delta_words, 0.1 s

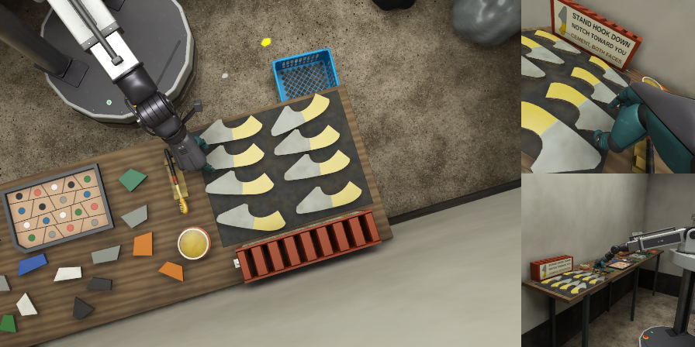R -149 1299 165, 25 96 10, 32 1 -95, 24, tips 17 24 123, 15 91 122, 6 36 87, -8 31 79, -18 32 71. Base. Camera 2144, 0 100 9, 100 0 0

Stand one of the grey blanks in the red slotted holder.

R right 0 close 4t501504499i500500500m500500500r500500500l500500500 B500500500
